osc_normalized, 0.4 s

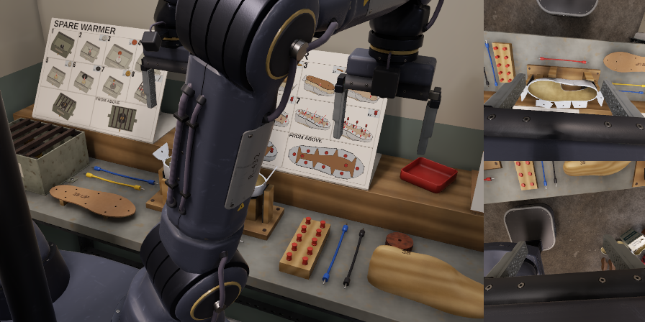R 316 -374 376, 0 0 -100, 0 -100 0, 110. L 377 1 336, 0 0 -100, 0 100 0, 110. Base. Camera -352 -447 689, 80 35 -49, 40 -91 1

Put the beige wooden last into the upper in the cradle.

[0.117, -0.095, -0.206, 0.004, 0.005, -0.346, -0.56, -0.002, 0.000, 0.001, 0.000, 0.000, 0.000, -1.00, -0.001, 0.000, 0.001]
